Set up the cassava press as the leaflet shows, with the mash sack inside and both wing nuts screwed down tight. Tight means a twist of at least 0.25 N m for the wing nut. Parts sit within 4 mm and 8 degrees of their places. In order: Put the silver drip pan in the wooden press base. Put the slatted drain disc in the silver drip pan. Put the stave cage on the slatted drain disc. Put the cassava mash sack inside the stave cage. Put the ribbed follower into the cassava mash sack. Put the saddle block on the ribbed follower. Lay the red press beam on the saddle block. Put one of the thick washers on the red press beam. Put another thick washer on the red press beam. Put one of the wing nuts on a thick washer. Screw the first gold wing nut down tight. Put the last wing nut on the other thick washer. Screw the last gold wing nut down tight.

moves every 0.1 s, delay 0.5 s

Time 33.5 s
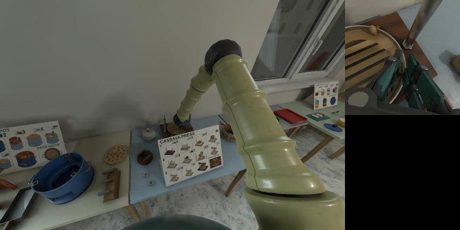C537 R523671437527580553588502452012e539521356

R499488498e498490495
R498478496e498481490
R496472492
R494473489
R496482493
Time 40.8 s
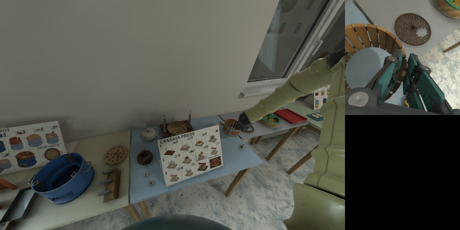C537 R635658423537577552580501441013e617511329

hold
R483488500500499500500
R468478500500498500500
R457470498500498500500
R453469495500497500500e469472496
R453470493500497500500
R454473492500497500500
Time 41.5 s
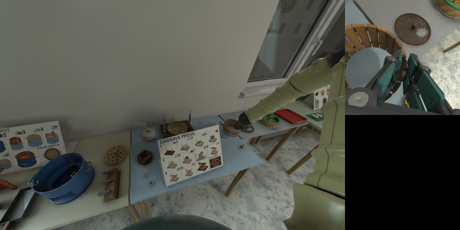C537 R634657423537577552580501441013e617511329

R455474491500497500500
R453474490500497500500e466474491
R452475490500497500500
R450476490500497500500
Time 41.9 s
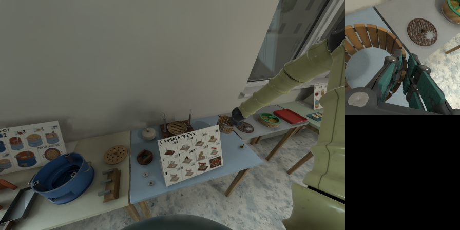C537 R616645421535577554583501444013e607501328

R450479491500497500500
R451482492500497500500e462482493
R449485494499497501500e460485494
R447486496500497500500
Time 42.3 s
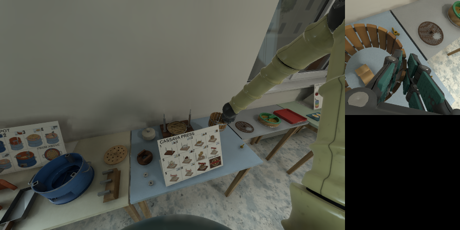C537 R595634417533577555585500448013e593489324

R448489498500497500500
R448494501500497500500e463496502
R448501506500497501500e462502508
R448508512500497501500e466509513
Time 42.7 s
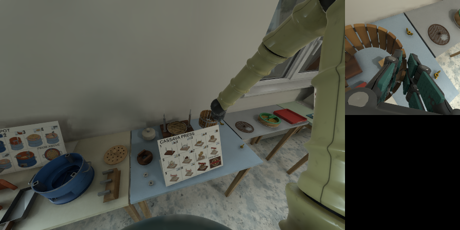C537 R574626413531577556588500452013e577481321

R452515518500496500500
R458521523500496500500
R466526528500497500500
R472529530500497500500
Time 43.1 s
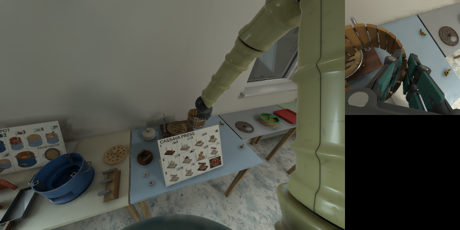C537 R554622412530577557589499455013e561477320

R478529529501496501500e485530527
R484527527501497501500e489528524
R490523523
R493518519501498500500
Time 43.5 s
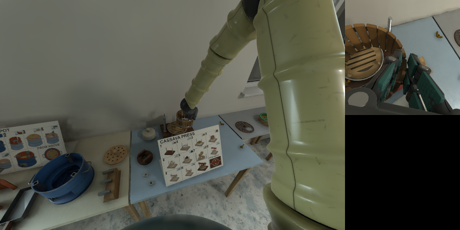C537 R531630420527577558592498460013e546483328

R495514515
R497510511500498501500
R499505506
hold
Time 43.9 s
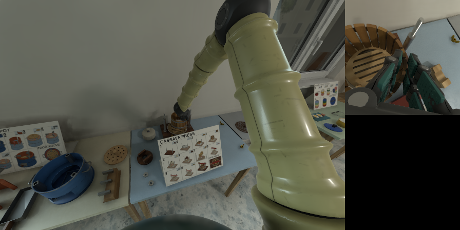C537 R522643433525577559593498463013e538497340

hold
hold
hold
hold
